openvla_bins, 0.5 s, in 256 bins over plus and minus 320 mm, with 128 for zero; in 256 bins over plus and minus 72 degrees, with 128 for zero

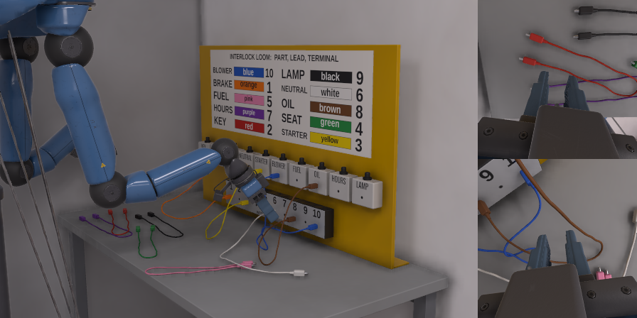R 89 155 1765, 57 78 25, 17 19 -97, 24. L -436 71 2179, 25 93 28, 41 16 -90, 24. Base. Camera 596, -2 -98 -18

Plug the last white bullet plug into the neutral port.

149 142 81 128 150 142 65 128 128 128 128 128 128 66 128 128 128
